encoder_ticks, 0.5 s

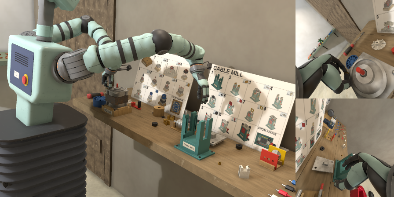R joints 110 62 -119 68 -124 120 -85, 544 -438 177, 0 0 -100, -46 -89 0, 42, tips 13 12 104, 17 66 105, 3 66 105. L joints 115 25 -100 104 -118 123 -43, 385 46 122, 0 0 -100, -9 -100 0, 1, tips 15 -28 90, 16 -47 91, 5 -36 59. Torso joints 250. Base. Camera -532 -1280 612, 64 70 -32, 75 -66 6
3303,2755,697,2826,639,3415,1086,42,13,12,104,17,66,105,3,66,105,3354,2334,911,3228,704,3447,1560,1,15,-28,90,16,-47,91,5,-36,59,250,0,0,2048

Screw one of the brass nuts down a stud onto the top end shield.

3296,2750,699,2817,641,3412,1085,41,13,12,104,17,66,105,3,67,105,3400,2377,869,3398,566,3289,1394,0,18,-49,77,20,-27,76,5,-36,55,252,0,0,2048
